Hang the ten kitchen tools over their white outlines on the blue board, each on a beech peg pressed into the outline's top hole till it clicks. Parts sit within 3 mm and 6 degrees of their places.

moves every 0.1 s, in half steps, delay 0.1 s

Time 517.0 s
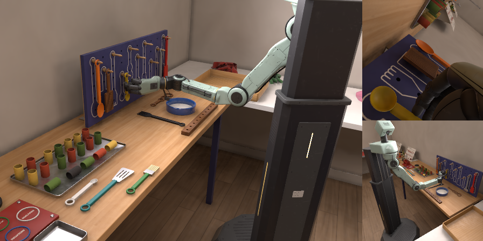C525 R441649667409500541459500409011t519540648i531570650m508570650r487551567e580641628

Rt500499500i500501500m500501500r500499500
Rr500499500
Ri500501500m500501500
Rt500499500i500501500m500501500
Rt501497500i500503500m500503500
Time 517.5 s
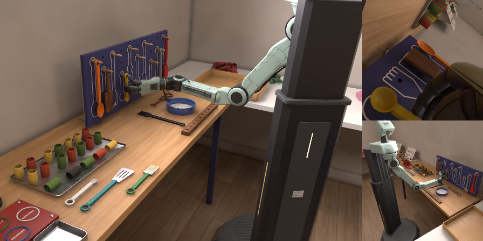C525 R441650667409500541459500409015t518538648i531572650m508572650r487550567e580641628

Rt501493500i500508500m500508500r500499503
Rt501495500m500507500r500499506
Rt500498500r500498507
Rr500499507
Rr500500506
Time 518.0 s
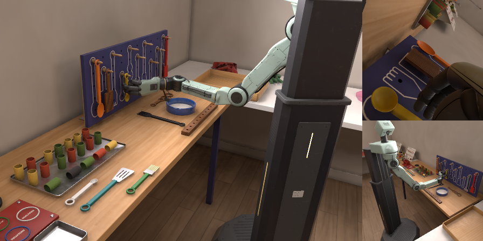C525 R441650667409500541459500409028t519532648i531580650m508579650r487548575e580641628

Rr500500504
hold
Rr500500501
R502498499
R513498494
R526500490
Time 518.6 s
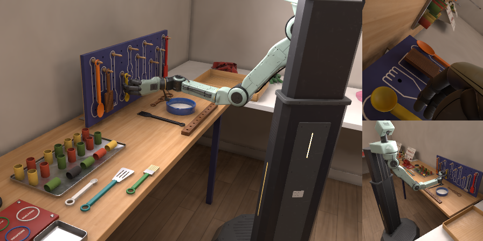C525 R442650666409500541459500409028t519533648i531580650m508580650r487548579e581641628

R543500482
R555498474499498496500
R564500471492494488500
R568498475485492478500
R567502479480490469500
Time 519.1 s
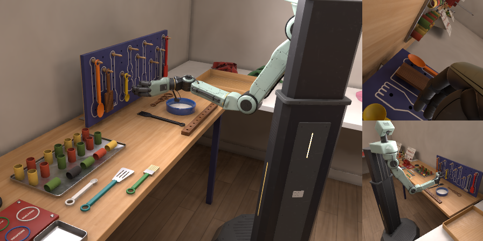C525 R458650659408511538462498408028t519533648i531580650m508580650r487548579e594649622

R564508482473490462500
R562512485470492457500
R564514484471494453500
R565514480469494447500
R564512478468496445500
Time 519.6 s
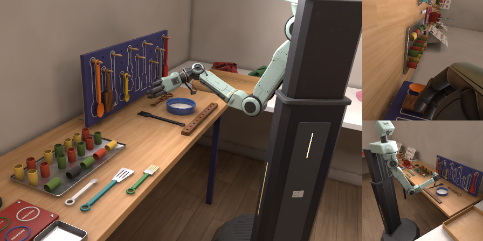C525 R476655653420555522466487407028t519533648i531580650m508580650r487548579e597649623

R564512478470498444500
R562512478472500444500
R560512479474502443500
R558514478476502445500
R552520479478502448500
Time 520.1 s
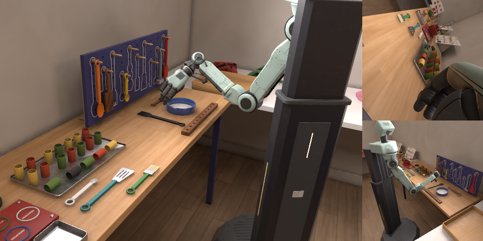C525 R495661646458591504457483411028t519533648i531580650m508580650r487548579e592646627

R543526482482502457500
R530530489488500468500
R513530496494498481500
R504524499
R499512498499500498500
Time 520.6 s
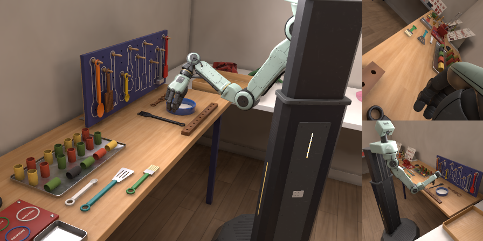C525 R503668643481598494453486413028t519533648i531580650m508580650r487548579e589645628

hold
hold
hold
R494510502501500496500t500502500i500497500m500497500
R488520502503500491500i500499500m500499500
R481528500504498486500t501508498i499497499m500496498r500500498
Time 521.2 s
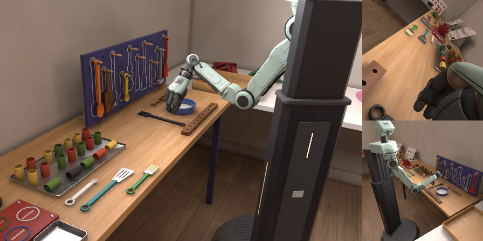C525 R502670643484598495452487413026t519534648i531578650m508578650r487548579e588644629

R477534499505498484500t500501500i500499500m500499500r500500501
R475536500507500481500t500503500i500498500m500498500r500500499
R479536500505500484500t501507498i500496499m500496499r500500497
R485530500503500491500t500498500i500501500m500501500r500500501
R494526502503500497500t499496501i500501501m500502501r500500502
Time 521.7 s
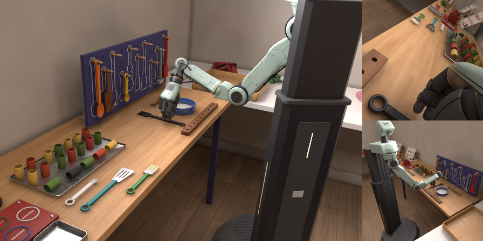C525 R497680643499600499452499412014t520541647i531574649m508574649r487549577e579640630

R498518501502500499500t499495502i500502501
R500512500
R500506500
hold
Rt500502500i500498500m500498500
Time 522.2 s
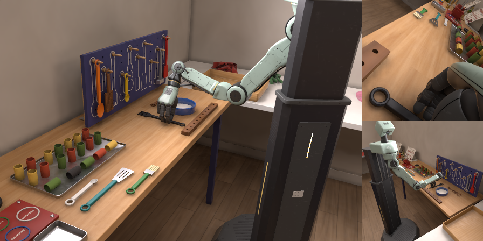C525 R496683643500600500452500412022t519536649i531577650m508577650r487549580e579640630

Rt500506500i500495500m500495500
Rm500495500
Rt500506500i500495500m500495500
Rt500503500i500495500m500495500
Rt500505498i500498499m500498499
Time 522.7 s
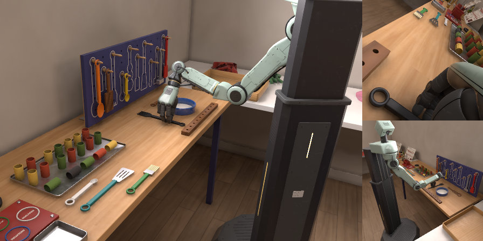C525 R496683644500600500452500412013t519539650i531571650m508571651r487549580e579640630

Rt501512496i499496498m500496497r500500497
Rt502519494i499494497m500494496r500500496
Rt502519494i498492498m500492497
R501500497i499492497r500500497
R501498497r500500497
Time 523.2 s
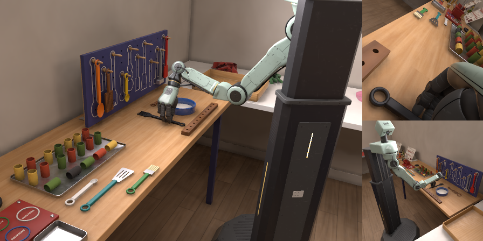C525 R496683643500600500452500412011t519541648i531571650m508571650r487549576e579640629

Rm499492496r500500497
Rr500501497
Rr500501497
hold
R500496500r500501497
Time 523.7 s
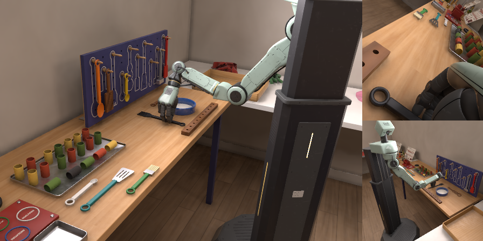C525 R496683643500600500452500412011t519541649i531571649m508571650r487550571e579640629

R500482500
R500466500499500503500
R496452499493498511500r500501498
R492446496484494522500
R489438491475492533500
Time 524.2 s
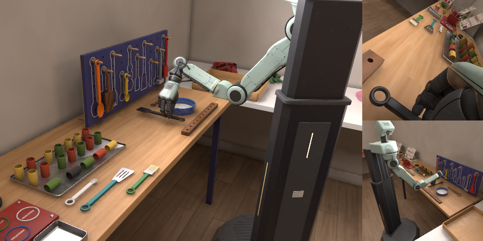C525 R495673643491599494455491411011t519541649i531571649m508571650r487551567e580639631

R484434488469492541500
R481430485464494547500
R478428482462494552500
R478430482462496552500
R478432482459500550500
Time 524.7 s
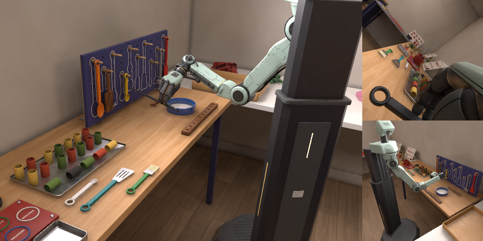C525 R488653637452580464474447419011t520541649i531571649m508571650r487551567e585641634

R478434482457504551500
R476436482457506549500
R474438485456510547500
R474442485453514544500
R475444487450516541500
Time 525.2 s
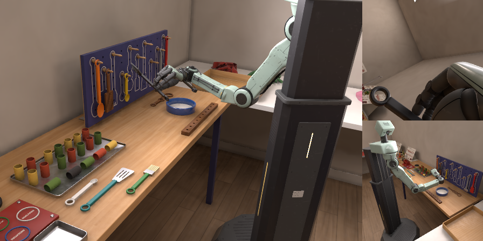C525 R480634632422532446501414448011t520541649i531571649m508571649r487551567e589644630

R473446487449518539500
R474450489450520535500
R476454491449522531500
R479462492450522526500
R481468493448522522500
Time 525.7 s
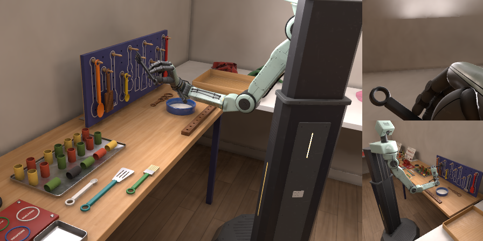C525 R473618630411482458524404489011t520541649i531571649m508571649r487551567e589647621

R482472495449522518500
R484478497450520516500
R487482498452520513500
R485488498450520509500
R485494500449518505500
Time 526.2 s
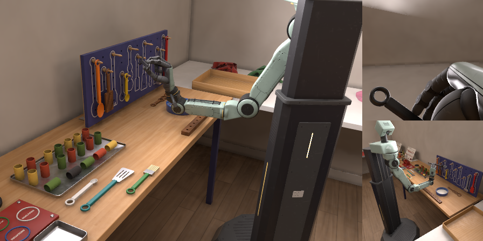C525 R469610631411457489539412527011t520541649i531571649m508571649r487551567e588648611

R488502502451514503500
R489506504450514501500
R485510505449514499500
R481514506447510498500
R477520507446508496500
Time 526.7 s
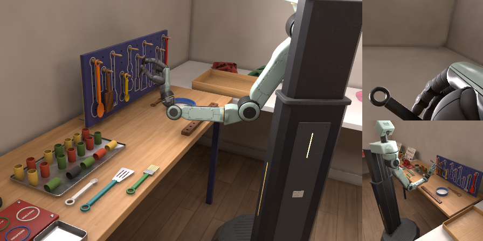C525 R465612634412457520546434560011t520541649i531571649m508571649r487551567e586648603

R474522510446506494500
R470524511443504493500
R465524515441504491500
R461524516441502491500
R456526520443498491500
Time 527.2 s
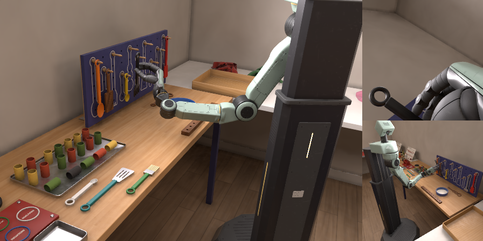C525 R457620639411479541546472584011t520541649i531571649m508571649r487551567e579644597

R454524521446496490500
R454516521455496489500
R460510519468498491500
R467504516484498495500
R478500511
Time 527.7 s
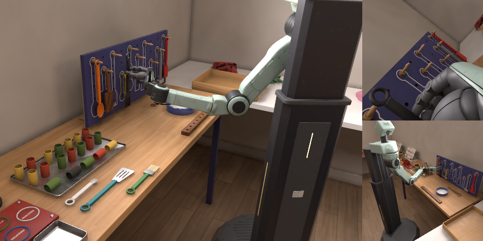C525 R445625645409499542542500591011t520541649i531571649m508571649r487551567e569638597

hold
hold
hold
R500500500
R496500501499502498500
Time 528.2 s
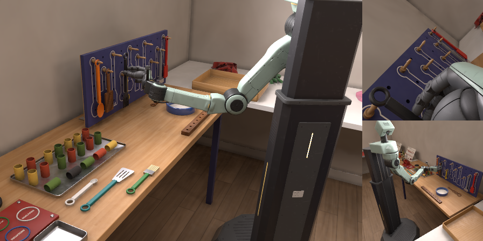C525 R444625645409500542542500591011t520541649i531571649m508571649r487551567e568638597

R492502502
R485502505501502497500
R478500509
R471498513
R469500514
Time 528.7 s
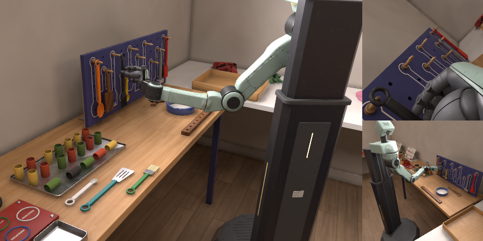C525 R439625647410501544544499590011t520541649i531571649m508571649r487551567e563633598

R471498513
R478498509
R487500506
hold
hold
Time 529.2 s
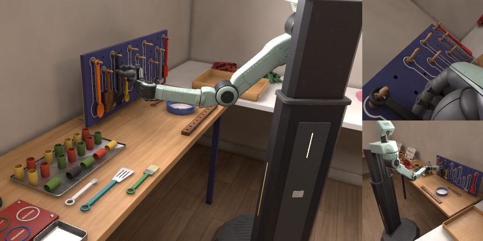C525 R434625650410501544544499590011t520541649i531571649m508571649r487551567e558629599

R500498500
hold
R500500500
R500502500
R502504499
R502506499
R500508500t501509498i499496499m500496499
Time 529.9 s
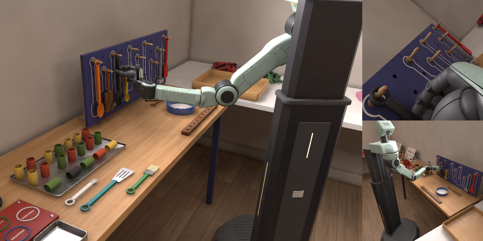C525 R434626650410501543543499590011t520541649i531571649m508571649r487551567e558629599

Rt499500500i500499500m500499500
Rt500499500i500501500m500501500
hold
Rt500500499i500501500m500501500
Rt500499500i500501500m500501500
Rt500495500i500505500m500505500r500500501
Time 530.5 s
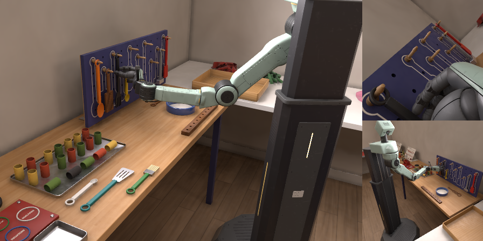C525 R434627650410501543543499590015t520539649i531573650m508573650r487551567e558629599

Rt500493500i500507500m500507500r500498506
Rt500495500i500505500r500497508
Rr500497508
Rr500499506
Rr500500504
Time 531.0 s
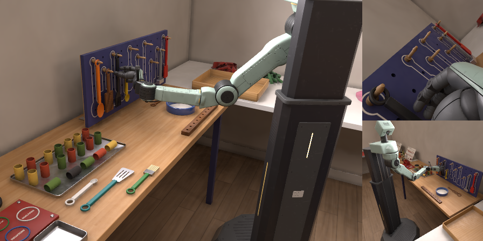C525 R434627650410501543543499590028t520532649i531579650m508580650r487548576e558629599

Ri499501500r500501503
hold
Rr500500501
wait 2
R513500496
R526500490
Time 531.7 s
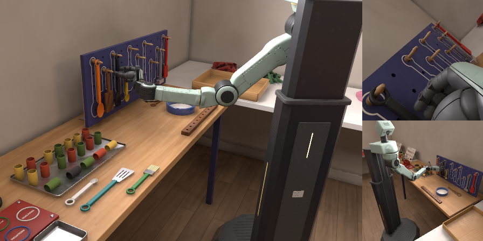C525 R435627649410501543543499590029t520532649i530580650m508580650r487548580e559630599

R544500480
R558500478503498501500
R561518500518488498500
R558536526536480495500
R552546547543474491500
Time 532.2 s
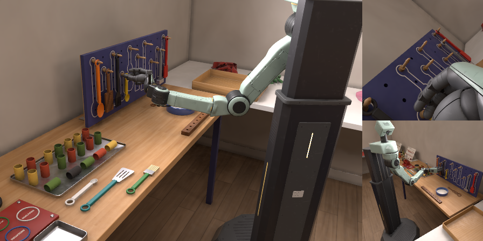C525 R449630648407499536536486592029t520532649i530580650m508580650r487548580e577643600

R543548562543468484500
R535548566541468477500
R530544568535470472500
R523540568531470471500
R522536569524470469500
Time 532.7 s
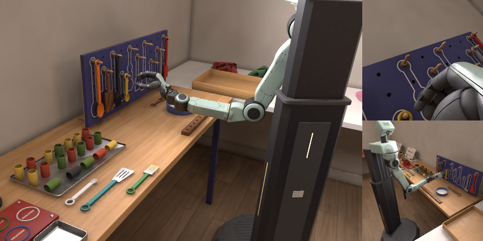C525 R457642664401512509502450586029t520532649i530580650m508580650r487548580e596651610

R522534569519472467500
R521528567516474466500
R520530565516474466500
R520528565516474464500
R521526567518474459500
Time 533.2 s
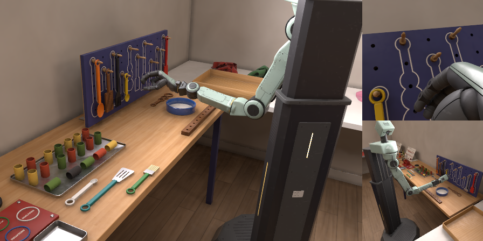C525 R463652680411543488463442573029t520532649i530580650m508580650r487548580e598651620

R522528569519476454500
R523526566520478450500
R524524564522480443500
R523522560521484441500
R521520554521488439500
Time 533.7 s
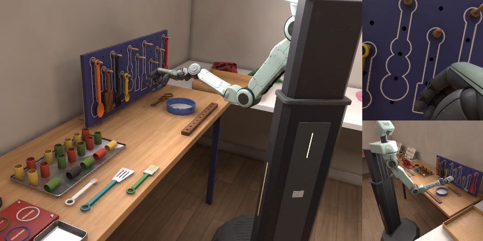C525 R471661698445582485425459552029t520532649i530580650m508580650r487548580e589642637

R521520548521492439500
R521518542521494441500
R518522532517496448500
R514524525513498456500
R507528515509498470500
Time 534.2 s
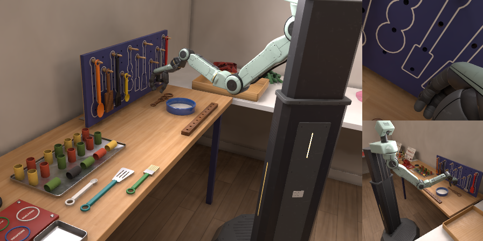C525 R479668709493600498410495543029t520532649i530580650m508580650r487548580e576630646

R501528504506498486500
R500520500503500495500
R500508500
R500500500
hold
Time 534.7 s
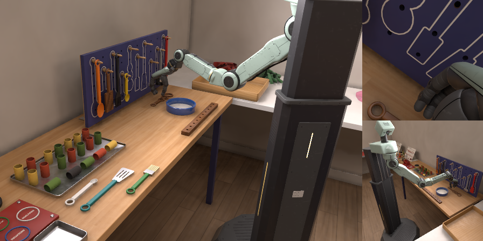C525 R479672710500600500410500543029t520532649i530580650m508580650r487548580e574628646

Rt500501500m500499500
R499506498t500503500i500497500m500497500
R499512498t500505499i500499500m500498499r500500499
R499522498t500501500m500499500r499500500
R497530499r500500501
R497536499t500505499i500497499m500497499r500500499
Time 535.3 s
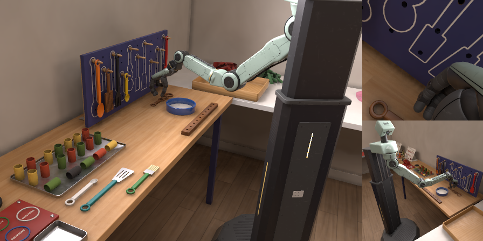C525 R479676709500600500410500543024t520535648i530579650m508578650r486548579e574629646

R498534501t500499500i501500500m500499500r501500500
R500528500t500501500i500501500
R502520499t500504499i500499500m500498500r500500499
R502510499t501511497i499495499m500495498r500500496
Rt500498500i500501500m500501500r500500501
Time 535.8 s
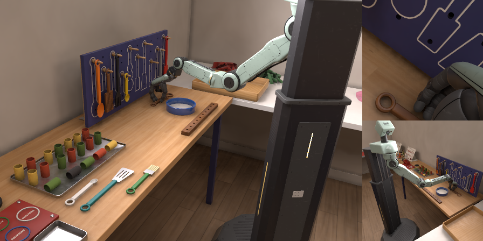C525 R479684709500600500410500543018t520539648i531577649m508575649r487548579e574629646

R500500500i500500501r500500502
Rt499497501i500501500m500500501
Rt500507499i500497499m500496499r500500498
Rt501514496i499494498m500492497r500500496
Rt502515496i499493499m499493497
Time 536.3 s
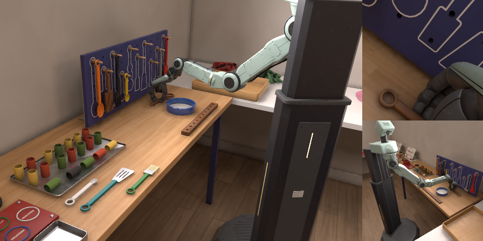C525 R479684709500600500410500543015t520541647i530575649m508574649r487548578e574629646

Ri499494499m499493498r500500496
Rt501511497r500500497
Rt501512497i499493498m500493498r500500497
R500498500t501512496m500493497r500501497
R500496500t501513496i500493498m500492497r500501497
